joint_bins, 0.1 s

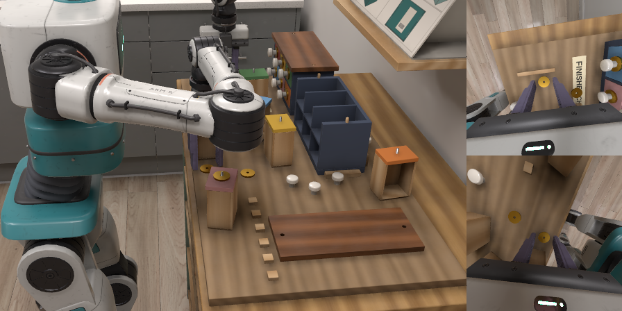R joints 87 27 -90 124 87 -90 -3, 316 -64 40, 0 0 -100, -99 -17 0, 46. L joints 105 71 -110 112 -88 83 -50, 405 352 41, 0 0 -100, 100 0 0, 46. Torso joints 388. Base. Camera 209 -1181 724, 13 85 -51, 99 -14 2

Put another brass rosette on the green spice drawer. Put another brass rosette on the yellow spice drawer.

129 128 125 128 127 131 128 92 127 128 127 128 127 126 128 91 128 128 128 128
